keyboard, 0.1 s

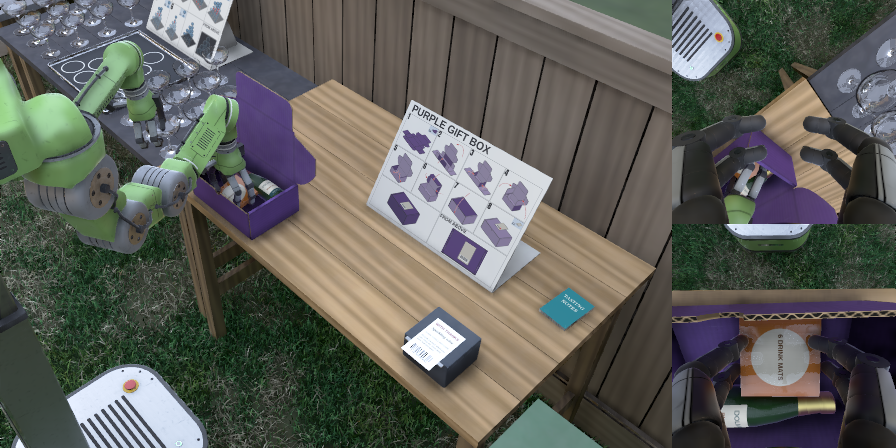R -279 1221 1404, 0 100 0, -69 0 72, 65, tips 19 -47 147, 18 34 142, -18 53 147, -18 -60 147. L -475 1106 1490, 10 99 10, -6 -9 99, 36, tips 18 26 131, 18 -26 131, -18 -26 131, -18 26 131. Base. Camera 2033, 0 69 72, 100 0 0

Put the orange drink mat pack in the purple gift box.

R> z46 thumb 0 -4 -1 index 0 9 0 ring 0 -1 0
